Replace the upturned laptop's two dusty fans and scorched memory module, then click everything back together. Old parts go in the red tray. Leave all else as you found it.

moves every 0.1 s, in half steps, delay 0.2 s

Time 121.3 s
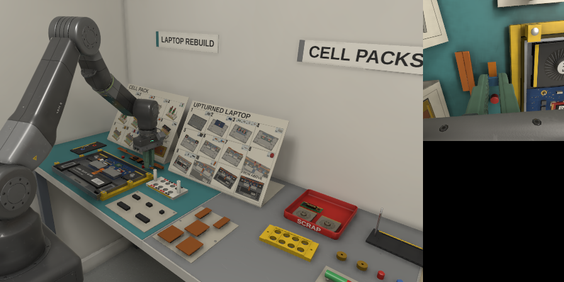C521 R442631524499600500436500423012e408508467

R424486451
R424498451
R438504459500500500500
R464514475
R486520488
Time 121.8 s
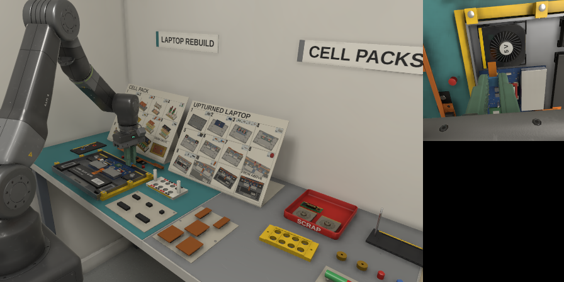C521 R425626513500600500436500423012e399499458

R496514495
R500504497
hold
hold
R498506499
R498516499500498500500
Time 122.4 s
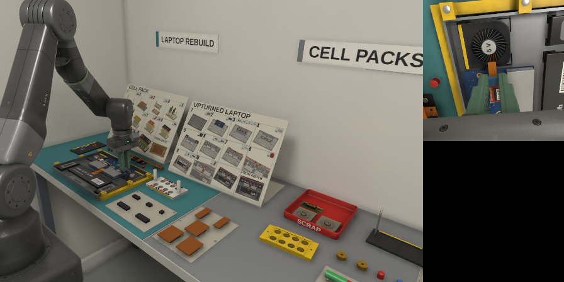C521 R422629511500600500436500423012e396499458

R498518499
R500516497
R500518497
R500522497
R500532497
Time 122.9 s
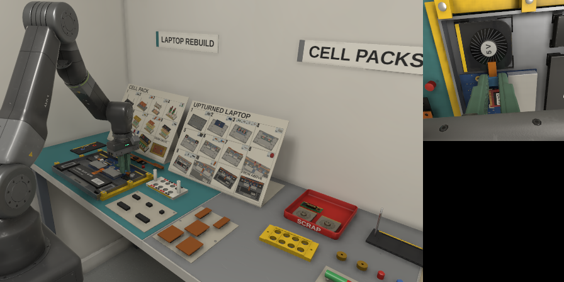C521 R422633511500600500437500422012e397500461

R500538497
R500538497
hold
hold
R500526497
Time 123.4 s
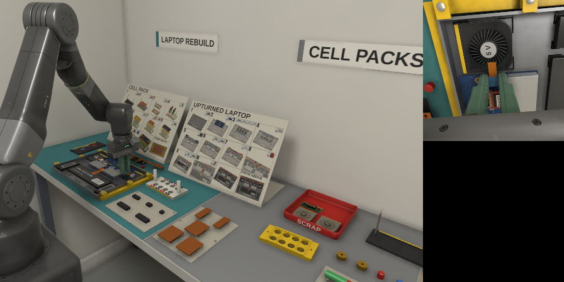C521 R422633511500600501437501422012e397501462

R500516497
R500506497
R500498497
R500496497
hold
hold
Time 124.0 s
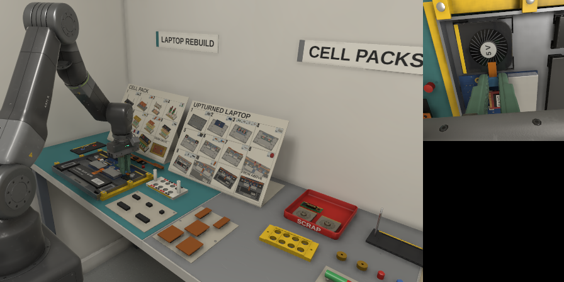C521 R422633511500600500437500422012e397501461

R500496497500500500510
R500496497500500500503
hold
hold
hold
hold
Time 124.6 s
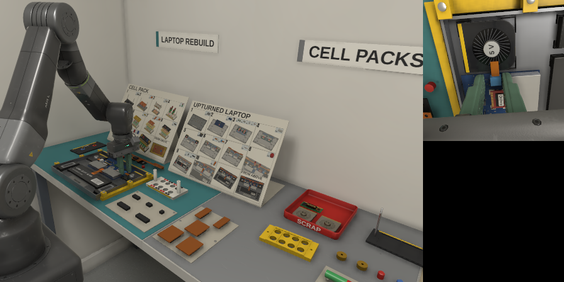C521 R422633511500600500437500422022e397501461

hold
hold
hold
R501484498
R502470501500500500507
R502464514
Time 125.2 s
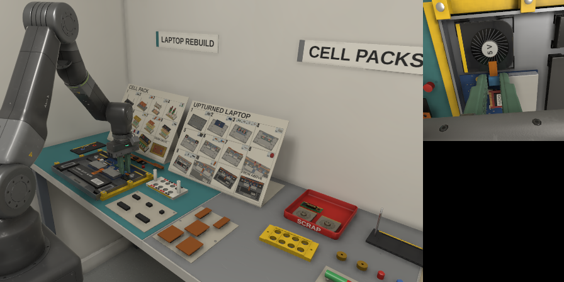C521 R422633511500600500437500422016e397500461

R502468531
R503478558
R504492581
R506500592500502500500
R505500594
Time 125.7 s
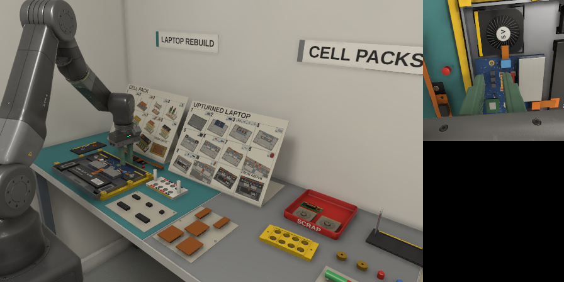C521 R423625519500600500437500422023e396500460

R504498584
R504500567
R503506541
R500510517
R500506503
